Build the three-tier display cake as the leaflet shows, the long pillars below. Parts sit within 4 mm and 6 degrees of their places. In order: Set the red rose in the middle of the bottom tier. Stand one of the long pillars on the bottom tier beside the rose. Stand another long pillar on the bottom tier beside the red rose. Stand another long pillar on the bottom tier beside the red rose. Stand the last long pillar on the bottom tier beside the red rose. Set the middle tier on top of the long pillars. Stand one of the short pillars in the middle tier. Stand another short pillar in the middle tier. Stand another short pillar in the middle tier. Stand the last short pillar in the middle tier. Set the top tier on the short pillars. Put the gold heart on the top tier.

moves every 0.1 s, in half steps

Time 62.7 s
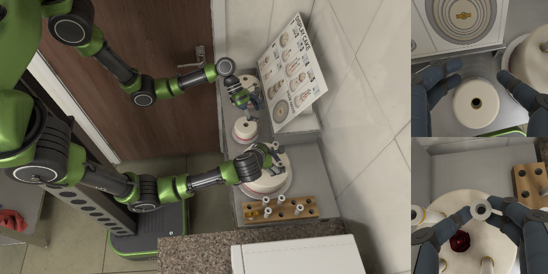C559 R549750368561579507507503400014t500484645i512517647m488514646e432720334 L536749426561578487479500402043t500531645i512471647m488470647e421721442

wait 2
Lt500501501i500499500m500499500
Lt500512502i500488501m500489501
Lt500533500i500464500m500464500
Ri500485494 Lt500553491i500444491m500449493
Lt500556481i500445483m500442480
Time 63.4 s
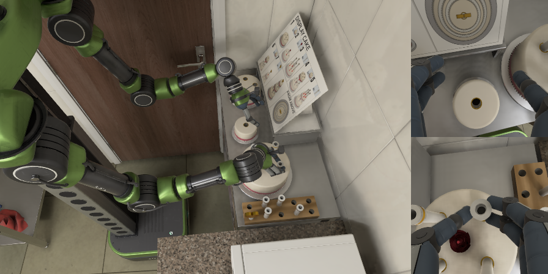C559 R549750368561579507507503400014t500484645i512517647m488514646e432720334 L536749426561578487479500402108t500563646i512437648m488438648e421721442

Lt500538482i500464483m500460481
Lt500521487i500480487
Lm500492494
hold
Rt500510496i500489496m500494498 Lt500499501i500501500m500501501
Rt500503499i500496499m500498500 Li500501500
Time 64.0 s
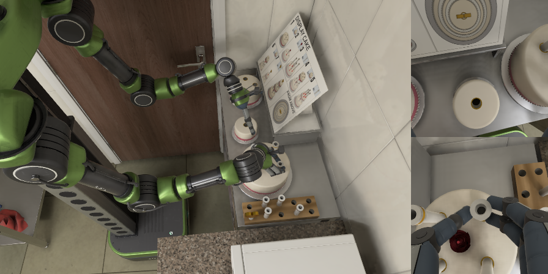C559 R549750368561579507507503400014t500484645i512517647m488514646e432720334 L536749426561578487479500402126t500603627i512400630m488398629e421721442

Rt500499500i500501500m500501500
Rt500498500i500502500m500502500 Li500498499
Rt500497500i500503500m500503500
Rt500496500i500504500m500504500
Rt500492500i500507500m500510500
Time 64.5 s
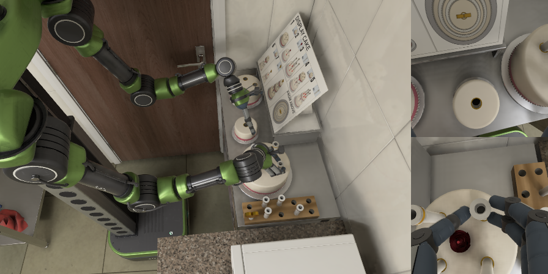C559 R549750368561579507507503400022t500480645i512521647m488517646e432720334 L536749426561578487479500402126t500601628i512400630m488400630e421721442

Ri500505499m500508500
hold
Ri500501500
R498496498 L496498502500498500500t500497502i500504502m500503501
R498474500 L491488514500494498500t500496503i500505503m500504502
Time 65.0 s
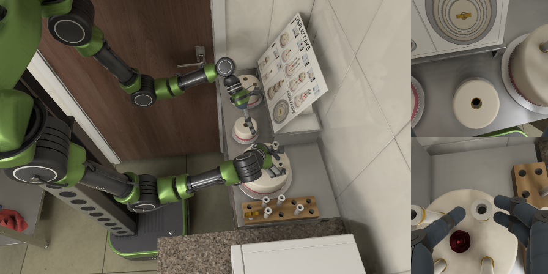C559 R549750368561579507507503400035t500474645i512526646m488525646e432720334 L536749427561578487479500402126t500600629i512401631m488401631e421721442

R496452496 L487482529500488496500t500496502i500505502m500504502
R481440473 L475492555500478494500t500496503i500505503m500505503
R465444444498500500500 L466510578503468490500t500496503i500503502
R446460415 L457528594503460488500t500496502i500503502m500504502
R435474397 L453534604503456486500t500499500i500501500m500502500
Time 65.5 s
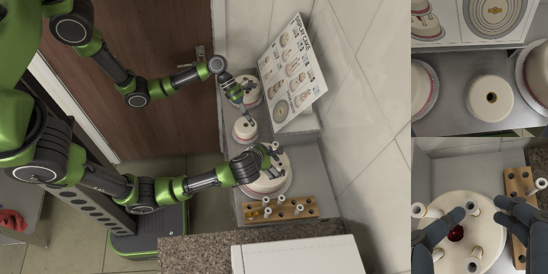C559 R546740362561579506507503400035t500474645i512526647m488525646e430721332 L532749438565576498495501400126t500594633i512408635m488407635e412724442

R430486388496500500500 L453538606503456486500t500498501i500504502m500503502
R428490384496500498500 L453538608503456486500t500500501i500499499m500499500
R430492386 L455540608503456486500t500500501
R433494391 L455540608503456486500t500500499i500498499
R443492407498500500500 L455538606503456486500
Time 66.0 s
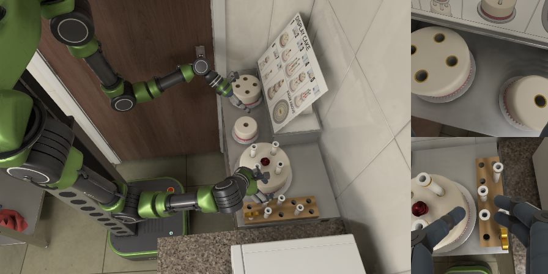C559 R532738339562578506507501400035t500474645i512526647m488525646e418724327 L523757460570569519525501403126t500593634i512408635m488408635e397726441

R456492428 L457536600503458488500
R470492454 L472534583503466490500
R485496477498500500500 L487532561502476494500t500501500
L496522538500486496500
hold
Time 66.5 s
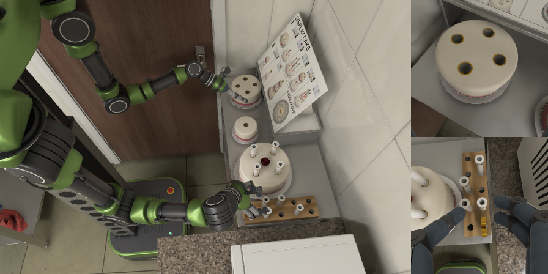C559 R527737329562578505508500400035t500474645i512526647m488525646e414725325 L518764476568565534545500411126t500593633i512408635m488408635e392726439

R498498500
hold
hold
hold
L514512505
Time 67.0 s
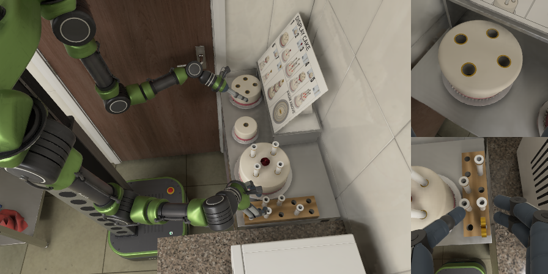C559 R527737329562578505508500400035t500474645i512526647m488525646e414725325 L518764476568564535546500411126t500593634i512408635m488408635e392726439

L529526511
L545540520
L551546525
L549544524
L541538522
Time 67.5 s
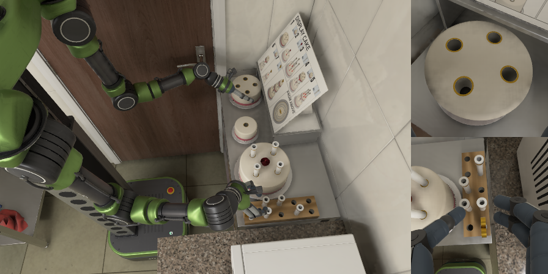C559 R527737329562578505508500400035t500474645i512526647m488525646e414725325 L526771480568565535546500411126t500593634i512408635m488408635e401726443

L525524515
L512512509
hold
Lt500495503i500504503m500503502
Lt500495504i500505504m500504503
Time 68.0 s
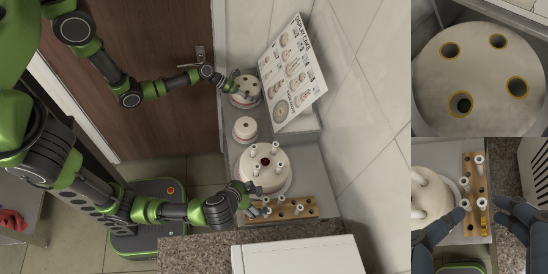C559 R527737329562578505508500400035t500474645i512526647m488525646e414725325 L529775482568564535546500411126t500592634i512409635m488408635e405725444

Li500505504
Lt500496503i500505504m500506504
Lt500501500i500506504m500506505
Lt500501499i500506504m500506504
Li500506504m500507504
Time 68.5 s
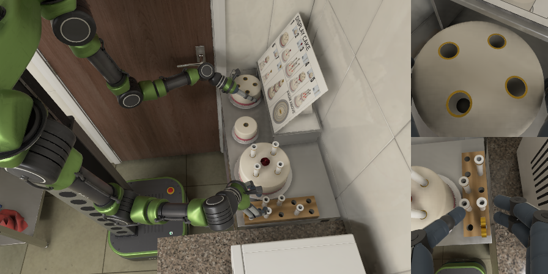C559 R527737329562578505508500400035t500474645i512526647m488525646e414725325 L529775482568564535546500411126t500589637i512417641m488416641e405725444

Li500503501m500508504
Li500501500
Li500499499m500502501
Lt500489506i500510505m500507503
Lt500477510i500520507m500516505
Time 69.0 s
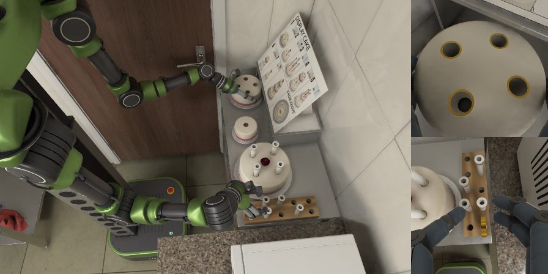C559 R527737329562578505508500400035t500474645i512526647m488525646e414725325 L529775482568565535546500411126t500587638i512421644m488423645e405725444

Lt500467511i500528508m500525507
Lm500524506
Lt500470510i500527508m500526507
Lm500527507
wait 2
L494490498
L486476493
L467452484
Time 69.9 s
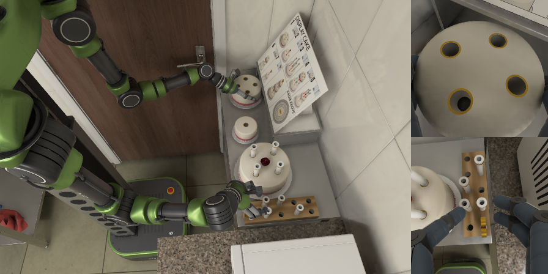C559 R527737329562578505508500400035t500474645i512526647m488525646e414725325 L529774482568565535546500411126t500582640i512423644m488425645e404725444

L449426471
L448404449500504498500
L460394428502510498500
L481394405502518500500t500473509i500528507
L500402388500524500500
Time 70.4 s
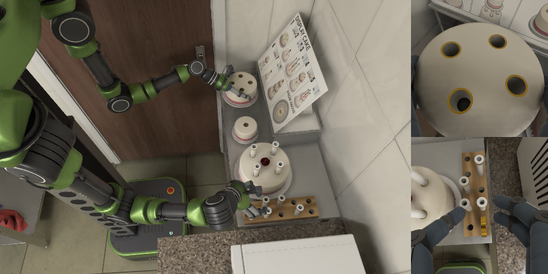C559 R526737329562578505508500400035t500474645i512526647m488525646e414725325 L521757471569564533542500409126t500582640i512424644m488425645e394726440

L514410379500526500500
L520414375500528500500
L520416373500528500500
L521418371498530498500
L519424369498530498500
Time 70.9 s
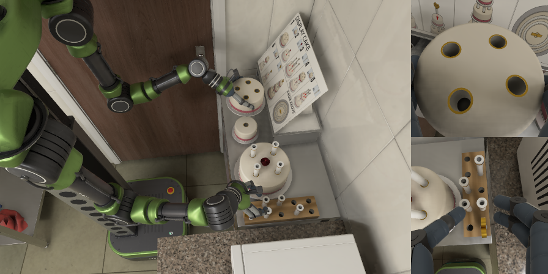C559 R527737329562578505508500400035t500474645i512526647m488525646e414725325 L525740446574565519525501403126t500582639i512424644m488425645e397726440

L521432365498530498500
L523442361500532500500
L523450359500532500500
L523460357500532500500
L523470355500532500500
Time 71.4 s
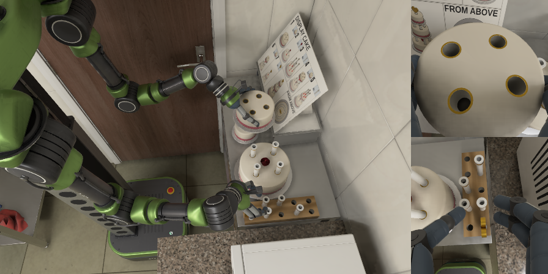C559 R527737329562578505508500400035t500474645i512526647m488525646e414725325 L531729419576564504504501400126t500582639i512424644m488425645e407725438

L523478353498534500500m500528507
L523484353498534500500
L523490353498534500500
L521494361500532500500
L518502385500526500500
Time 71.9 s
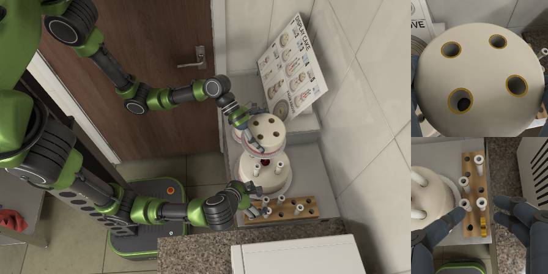C559 R527737329562578505508500400035t500474645i512526647m488525646e414725325 L537727389575565486482500402126t500582639i512424644m488425645e419722433

L510510416500520500500
L504512452
L501506478498506498500
Lt500474509i500528508
hold
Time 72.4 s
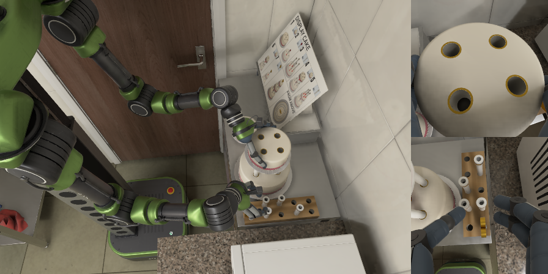C559 R527737329562578505508500400035t500474645i512526647m488525646e414725325 L539729378574564480473500404126t500582639i512424645m488425645e423720430

hold
hold
L496500504500500498500
L494500504500500496500
L492502506498498494500
L492502506498498494500
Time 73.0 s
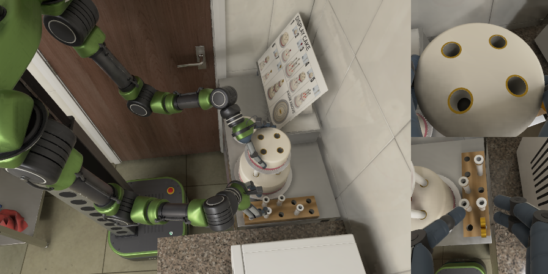C559 R527737329562578505508500400035t500474645i512526647m488525646e414725325 L538729378575563480473500404126t500582639i512424645m488425645e422721430

L492508504498498494500
L494512502
L496518502
L496520502
L498514502
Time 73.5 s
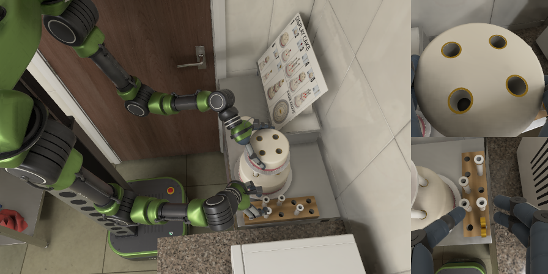C559 R527737329562578505508500400035t500474645i512526647m488525646e414725325 L538733378576561480474500403126t500582639i512424645m488425645e420722431

hold
hold
Lt500475509i500529508m500529507
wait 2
L498502502t500488506i500514505m500514505
Lt500499500i500500501m500499500
Lt500501499i500498499m500498500
Lt500501499i500498499m500498500
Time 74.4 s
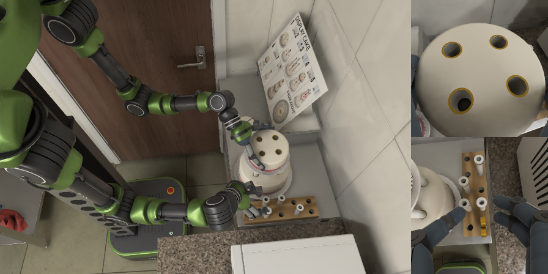C559 R527737329562578505508500400035t500474645i512526647m488525646e414725325 L538733378577561480474501403126t500586638i512421644m488423645e419722431

Lt500502499i500498498m500497499
Lt500510495i500489492m500491494
Lt500514492i500487490m500484488
L498496500500500500500t500512492i500490493m500487490
Lt500503498m500494495
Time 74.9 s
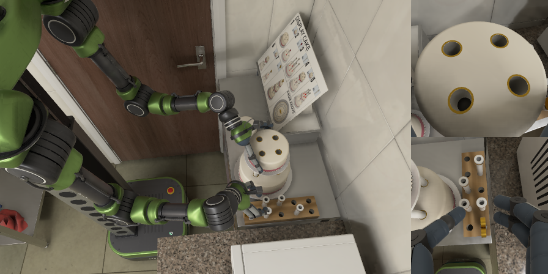C559 R527737329562578505508500400035t500474645i512526647m488525646e414725325 L538734378576561480474500403126t500599630i512409635m488408635e419722431

Lt500496502
Lt500493504
L498498502
hold
hold
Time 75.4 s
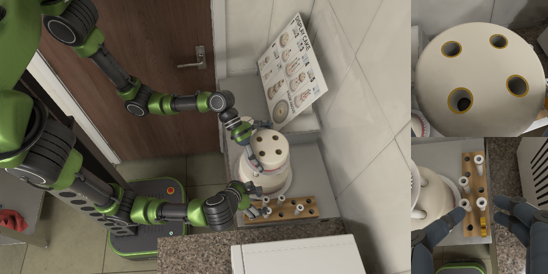C559 R527737329562578505508500400035t500474645i512526647m488525646e414725325 L538734378576561480474501403126t500593633i512408635m488407634e419722431

R506498506 L492488504
R521500513500498502500 L482466505
R545516524500494504500 L467452516500500502500
R568544537500492506500 L454448536502498504500
R586570546500490506500 L443466561501498510500
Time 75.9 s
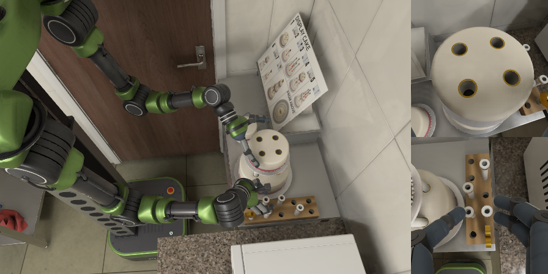C559 R534741333560580506510500401035t500474645i512526647m488525646e420724325 L533727381576562481475501403126t500593633i512408635m488408634e418722431

R594586551500490506500 L436492585503496514500
R582584546498490506500 L431512601503496518500
R562576537498492504500 L428526609505494520500
R539556524 L430528609505494520500
R517534513500496502500 L431530607505494520500
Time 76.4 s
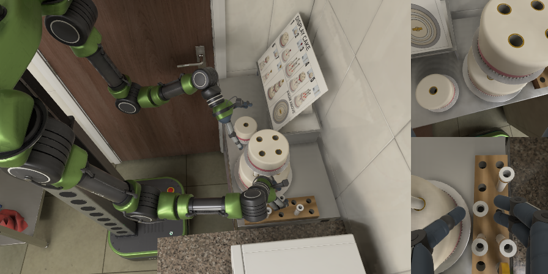C559 R548756341557582509516500401035t500474645i512526647m488525646e433719326 L519730401568572484478500403126t500593633i512408635m488408634e408725437

L437526595505494516500
L446518579503496512500
L461512556502498508500
hold
hold
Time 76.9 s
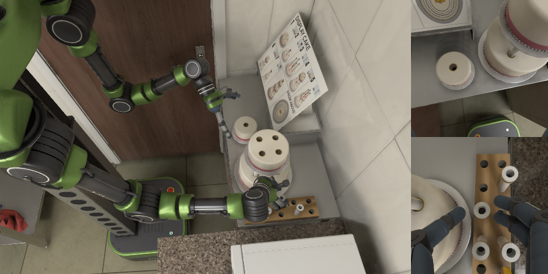C559 R549758341556582510517500401035t500474645i512526647m488525646e434719326 L511734414563576487480500402126t500593633i512408635m488408634e400726439

hold
hold
hold
R498514500
R500530500
R500544500
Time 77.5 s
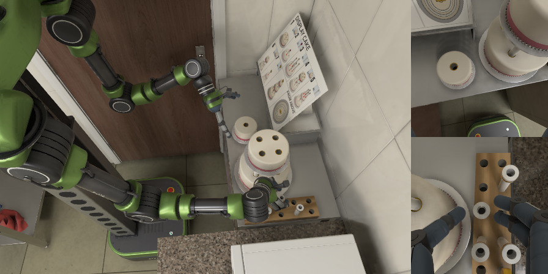C559 R549760341556582510517500401035t500474645i512526647m488525646e434719326 L511734414563577487480500402126t500593633i512408635m488408634e400726439

R500544500
R498532500
R498518500
hold
Rt500503500i500496500m500497500
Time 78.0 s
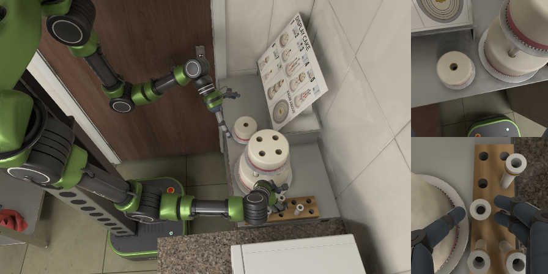C559 R549766341556582510517500401035t500474645i512526647m488525646e434719326 L511734414563577487480500402126t500593633i512408635m488408634e400726439

Rt500511500i500488500m500489500
Rt500511500i500488500
Rt500511500i500489500m500489500
Rt500504498i500496498m500498499
Rt500511495i500490495m500494497
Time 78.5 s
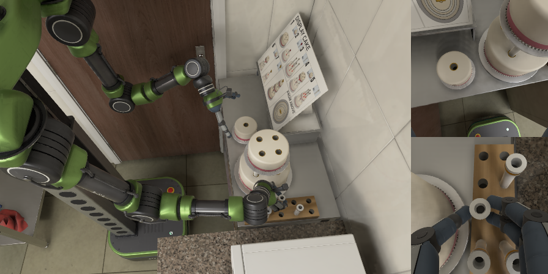C559 R549766341556582510517500401017t500483646i512517648m488515647e434719326 L511734414563577487480500402126t500593633i512408635m488408634e400726439

Rt500516492i500486493m500490495
Rt500512495i500489496m500493497
R498494500t500513495i500486495m500492497
R498474500
R498448500
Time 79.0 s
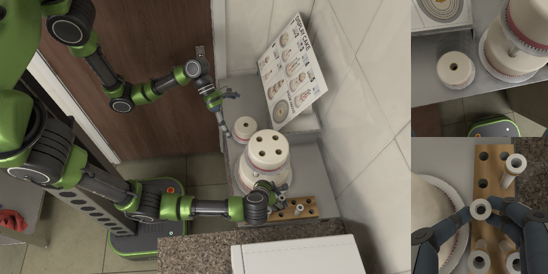C559 R549765341556582510517500401014t500484644i512517646m488514645e434719326 L511734414563577487480500402126t500593633i512408635m488408634e400726439

R498416500
R498392500
R498374500
R498364500
R498358500
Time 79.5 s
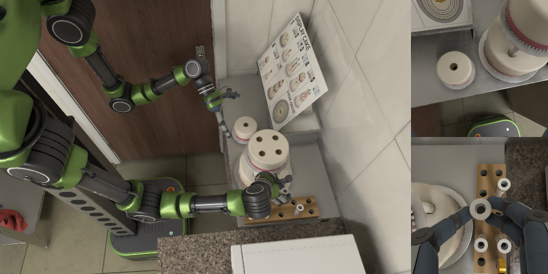C559 R549745341556582509517500401014t500484644i512517646m488514645e436718325 L511734414563577487480500402126t500593633i512408635m488408634e400726439

R496358500t500513495i500485495
R498356500t500512495i500486495m500493498
R496358502
R496358504
R491362514
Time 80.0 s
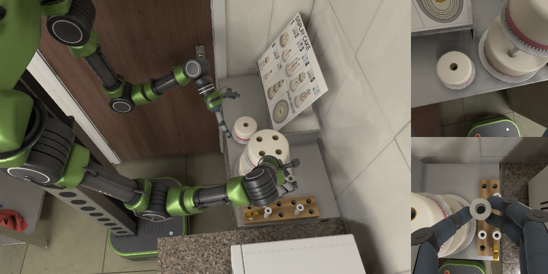C559 R549717341556582510517500401014t500484644i512517646m488513645e445713325 L511734414563577487480500402126t500593633i512408635m488408634e400726439

R476384539500498500500
R461412568500494500500
R445452597500490500500
R438482613500490500500 L496498502
R438502623500488500500
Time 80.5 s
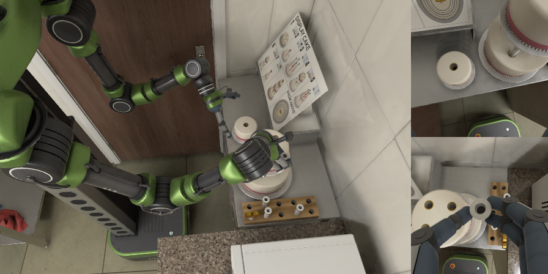C559 R542701354556582512521500402014t500484644i512517646m488513645e449711329 L511734414563577487480500402126t500593633i512408635m488408634e400726439

R442506627500488500500
R450502628500488500500
R458498624502488500500
R467506600502490500500
R476514573502492500500
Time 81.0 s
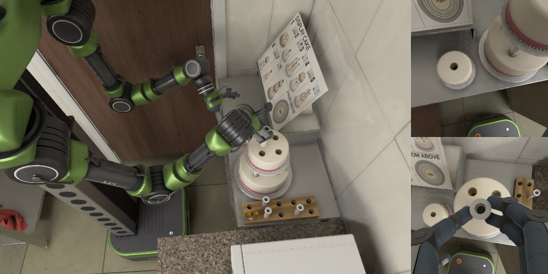C559 R532702379555582516528500404014t500484644i512517646m488513645e444714339 L511734414563577487480500402126t500593633i512408635m488408634e400726439

R484514541
hold
hold
R498500500
hold
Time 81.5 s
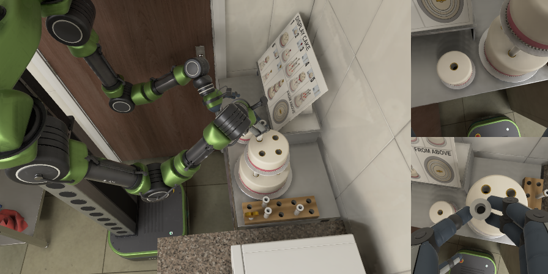C559 R530703384554582517530500405014t500484644i512517646m488513645e442714341 L511734414563577487480500402126t500593633i512408635m488408634e400726439

hold
R498502500502500496500
R496506502506500494500
R496508502508500494500
R496510502508500494500
R496516500
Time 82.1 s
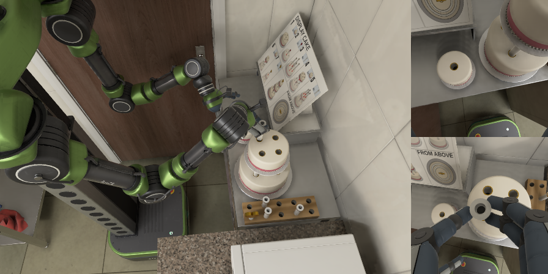C559 R530705384556580520530503405014t500484644i512517646m488513645e440716340 L511734414563577487480500402126t500593633i512408635m488408634e400726439

R496526500
R498544500
R498558500
R498566500
R496560500
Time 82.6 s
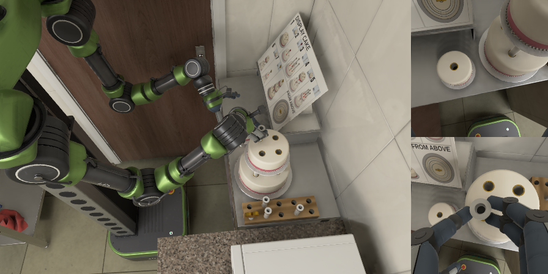C559 R531714385557579521530504405014t500484644i512517646m488513645e435718338 L511734414563577487480500402126t500593633i512408635m488408634e400726439

R496542500
R498522500500500498500
hold
hold
hold
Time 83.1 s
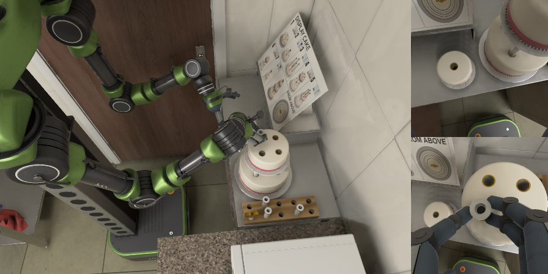C559 R530719385558579521530504405014t500484644i512517646m488513645e432720337 L511734414563577487480500402126t500593633i512408635m488408634e400726439

Rt500509497i500489496m500495498
Rt500503499i500496499m500498499
Rt500499500i500501500m500501500
Rt500498500i500502500m500502500
Rt500497500i500503500m500503500
Rt500496500i500504500m500504500
Rt500493501i500506500m500509501
Rm500508501
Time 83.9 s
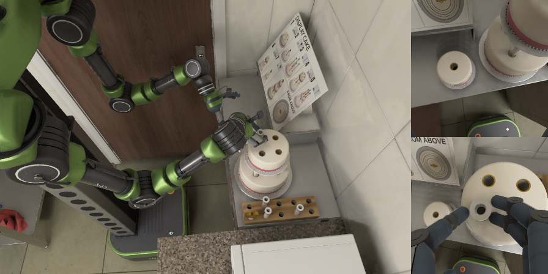C559 R531719385558579521530504405028t500477645i512524647m488521646e431720337 L511734414563577487480500402126t500593633i512408635m488408634e400726439

Rt500496501m500506501
Rt500498500i500501500
R496494500m500502500
R498472500t500499500
R500450494
